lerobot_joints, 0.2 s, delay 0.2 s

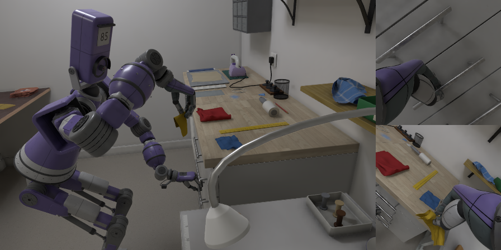R joints 144 61 -72 115 86 -90 43, 507 -208 1032, 0 0 -100, 98 19 0, 0, tips 14 40 124, 21 50 125, 5 48 126, -13 47 121. L joints 71 23 -97 71 -48 -57 123, 552 58 485, 55 -6 -83, -83 9 -55, 0, tips 16 -41 123, 21 -56 125, 5 -54 124, -12 -55 121. Torso joints 262. Base. Camera 485 -1078 1368, 3 91 -40, 99 -7 -8
{"right_j1.pos": 143.9, "right_j2.pos": 60.8, "right_j3.pos": -71.8, "right_j4.pos": 114.8, "right_j5.pos": 86.2, "right_j6.pos": -90.0, "right_j7.pos": 43.3, "right_grip.pos": 0, "right_thumb_x.pos": 14.1, "right_thumb_y.pos": 39.5, "right_thumb_z.pos": 124.1, "right_index_x.pos": 21.5, "right_index_y.pos": 49.9, "right_index_z.pos": 125.3, "right_middle_x.pos": 4.5, "right_middle_y.pos": 47.7, "right_middle_z.pos": 125.6, "right_ring_x.pos": -12.5, "right_ring_y.pos": 47.2, "right_ring_z.pos": 121.5, "left_j1.pos": 71.3, "left_j2.pos": 22.8, "left_j3.pos": -96.6, "left_j4.pos": 70.8, "left_j5.pos": -48.2, "left_j6.pos": -56.6, "left_j7.pos": 122.9, "left_grip.pos": 0, "left_thumb_x.pos": 15.9, "left_thumb_y.pos": -41.4, "left_thumb_z.pos": 122.7, "left_index_x.pos": 20.6, "left_index_y.pos": -56.0, "left_index_z.pos": 124.7, "left_middle_x.pos": 4.5, "left_middle_y.pos": -54.0, "left_middle_z.pos": 124.2, "left_ring_x.pos": -12.2, "left_ring_y.pos": -54.6, "left_ring_z.pos": 121.5, "t1.pos": 262.2, "forward.pos": 0.0, "left.pos": 0.0, "turn_left.pos": 0.0}

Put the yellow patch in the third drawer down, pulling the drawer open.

{"right_j1.pos": 143.9, "right_j2.pos": 60.9, "right_j3.pos": -71.8, "right_j4.pos": 115.1, "right_j5.pos": 86.2, "right_j6.pos": -90.0, "right_j7.pos": 43.4, "right_grip.pos": 0, "right_thumb_x.pos": 19.4, "right_thumb_y.pos": 72.6, "right_thumb_z.pos": 107.1, "right_index_x.pos": 18.7, "right_index_y.pos": 30.5, "right_index_z.pos": 116.3, "right_middle_x.pos": 5.0, "right_middle_y.pos": 37.7, "right_middle_z.pos": 120.1, "right_ring_x.pos": -12.5, "right_ring_y.pos": 47.5, "right_ring_z.pos": 121.5, "left_j1.pos": 71.2, "left_j2.pos": 23.1, "left_j3.pos": -96.6, "left_j4.pos": 71.8, "left_j5.pos": -48.1, "left_j6.pos": -57.2, "left_j7.pos": 122.4, "left_grip.pos": 0, "left_thumb_x.pos": 21.2, "left_thumb_y.pos": -78.2, "left_thumb_z.pos": 100.3, "left_index_x.pos": 19.7, "left_index_y.pos": -31.2, "left_index_z.pos": 112.1, "left_middle_x.pos": 4.9, "left_middle_y.pos": -43.7, "left_middle_z.pos": 119.1, "left_ring_x.pos": -11.3, "left_ring_y.pos": -47.2, "left_ring_z.pos": 118.3, "t1.pos": 262.5, "forward.pos": 0.1, "left.pos": 0.1, "turn_left.pos": 0.0}
